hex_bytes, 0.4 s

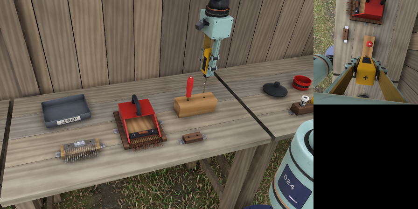R 240 588 1020, 1 100 1, -31 -1 95, 41. Base. Camera 825, 2 61 79, 100 -3 0

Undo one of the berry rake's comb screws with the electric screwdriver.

BAF5A5779800800800D28800800800
